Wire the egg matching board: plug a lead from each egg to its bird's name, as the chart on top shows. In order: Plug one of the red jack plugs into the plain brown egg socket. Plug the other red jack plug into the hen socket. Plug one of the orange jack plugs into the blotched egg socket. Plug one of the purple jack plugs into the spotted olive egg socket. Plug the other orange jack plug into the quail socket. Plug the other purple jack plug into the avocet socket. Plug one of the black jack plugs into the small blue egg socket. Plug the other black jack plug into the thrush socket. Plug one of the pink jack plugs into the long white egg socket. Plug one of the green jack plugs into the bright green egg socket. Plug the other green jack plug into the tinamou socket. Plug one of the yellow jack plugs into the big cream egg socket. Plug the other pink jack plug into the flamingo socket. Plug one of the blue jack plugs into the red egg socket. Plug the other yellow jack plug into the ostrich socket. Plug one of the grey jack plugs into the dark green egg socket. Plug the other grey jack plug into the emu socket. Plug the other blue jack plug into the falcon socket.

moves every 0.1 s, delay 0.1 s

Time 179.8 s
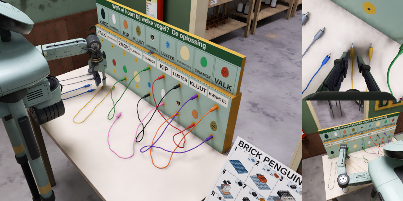C536 R434721604504599511593500464026e350666559

R500513500
R500511500
R500508500
R500504500500500500474
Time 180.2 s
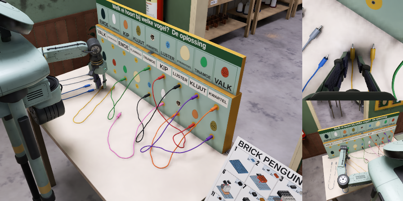C536 R434726604504599511593500464026e349669560

R500502500
hold
R500501500
hold
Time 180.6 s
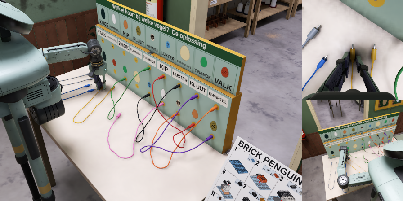C536 R434727604504599511593500464014e349669560

hold
R501493499
R503484497500501500500
R509475490500504500500
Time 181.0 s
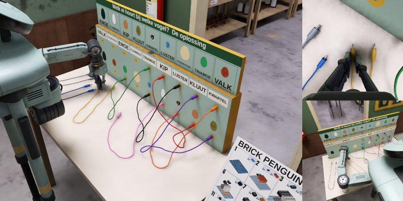C536 R434727604504599511593500464012e349669560

R515470483500508500500e509481503
R522468476500512501500
R527470470499515501500
R534479465499517500500
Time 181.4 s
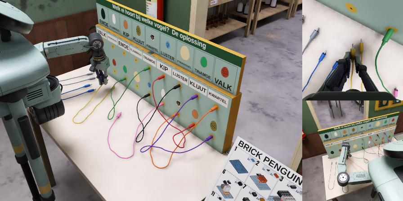C536 R440715598505599511589500455012e352662561

R537489464500517500500e522493511
R542500467500517499500e529497514
R545508472499517499500e534501516
R542512482499513500500
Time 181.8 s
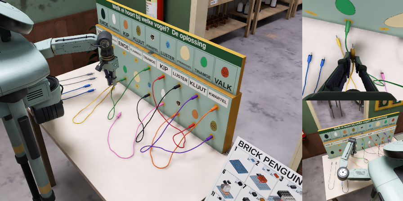C536 R455709583507599509575501434012e362659565

R539511489500510500500
R530508497
R520505502500502499500
R509502503
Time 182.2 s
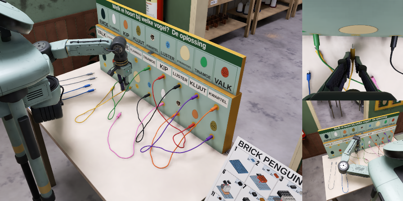C536 R471714578508599507565501424012e377661571

hold
hold
hold
R502500503
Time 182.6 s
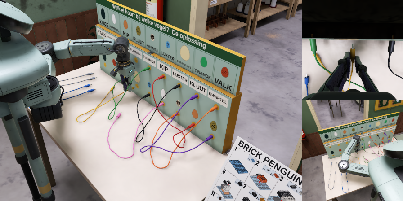C536 R474714578509599507564500424012e378662572

R505500505
R506500505
R505500504501500499500
R504500504502500498500
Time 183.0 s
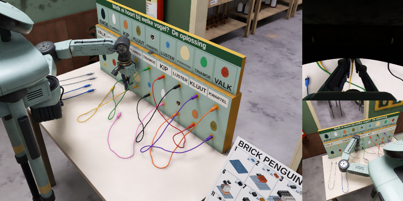C536 R475714580508599507564500424012e380662572

R504500503503500496500
R505500504503500496500
R506499506503500497500e500496499
R507499506e503496500
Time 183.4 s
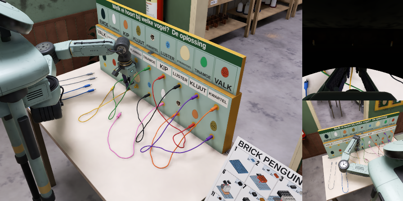C536 R476714581512599510564500424012e379663572

R508499507502500498500
R508499507
R506499505
hold
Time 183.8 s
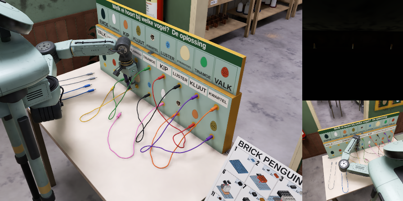C536 R478714582512599511564500423012e381662572

hold
R502500502501500498500
R499500500501500499500
R498500499500500500500
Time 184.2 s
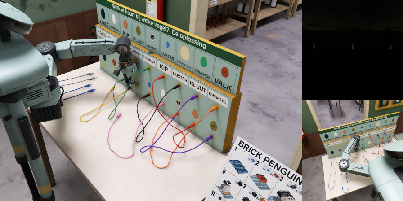C536 R478714582512599510564500423012e381662572

R499500499500500500514
hold
hold
hold
